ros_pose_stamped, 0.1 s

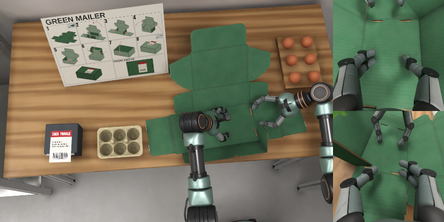R 619 -137 52, 1 78 -63, 97 15 20, 46, tips 0 -32 145, 12 31 147, -12 31 147. L 615 -10 23, 5 -61 -79, -99 4 -10, 56, tips 0 37 145, 12 -36 147, -12 -36 147. Base. Camera 330 277 1322, 28 -6 -96, -20 -98 0
right_pose: {position: {x: 0.6188, y: -0.1372, z: 0.0522}, orientation: {x: -0.554, y: -0.713, z: -0.342, w: 0.260}}
right_gripper: {position: 0.0459}
right_thumb: {thumb_x: 0.0000, thumb_y: -0.0323, thumb_z: 0.1450}
right_index: {index_x: 0.0115, index_y: 0.0308, index_z: 0.1469}
right_middle: {middle_x: -0.0115, middle_y: 0.0305, middle_z: 0.1467}
left_pose: {position: {x: 0.6151, y: -0.0096, z: 0.0225}, orientation: {x: 0.643, y: -0.693, z: 0.256, w: 0.201}}
left_gripper: {position: 0.0560}
left_thumb: {thumb_x: 0.0000, thumb_y: 0.0373, thumb_z: 0.1451}
left_index: {index_x: 0.0115, index_y: -0.0359, index_z: 0.1468}
left_middle: {middle_x: -0.0115, middle_y: -0.0358, middle_z: 0.1466}
base: {forward: 0.0000, left: 0.0000, turn_left: 0.000}

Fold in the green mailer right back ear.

right_pose: {position: {x: 0.6241, y: -0.1621, z: 0.0517}, orientation: {x: -0.603, y: -0.662, z: -0.362, w: 0.259}}
right_gripper: {position: 0.0455}
right_thumb: {thumb_x: 0.0000, thumb_y: -0.0318, thumb_z: 0.1459}
right_index: {index_x: 0.0115, index_y: 0.0311, index_z: 0.1462}
right_middle: {middle_x: -0.0115, middle_y: 0.0306, middle_z: 0.1466}
left_pose: {position: {x: 0.6144, y: -0.0090, z: 0.0093}, orientation: {x: 0.642, y: -0.696, z: 0.257, w: 0.192}}
left_gripper: {position: 0.0574}
left_thumb: {thumb_x: 0.0000, thumb_y: 0.0390, thumb_z: 0.1460}
left_index: {index_x: 0.0115, index_y: -0.0362, index_z: 0.1468}
left_middle: {middle_x: -0.0115, middle_y: -0.0359, middle_z: 0.1468}
base: {forward: -0.0002, left: 0.0000, turn_left: 0.000}
